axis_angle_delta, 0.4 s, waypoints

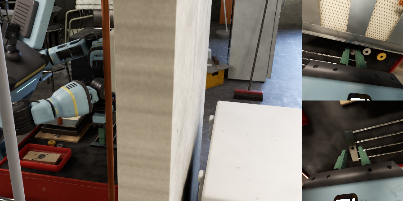R 585 -181 38, 0 0 -100, -1 100 0, 36. L 488 65 27, -1 -1 -100, 0 100 -1, 19. Base. Camera 1052 -1462 798, -20 89 -40, 98 22 1

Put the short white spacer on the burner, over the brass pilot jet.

right position: 0.0 0.0 0.0; rotation: -0.66 -0.75 -0.03 0.2
left position: -1.3 1.2 8.2; gripper: 1.4
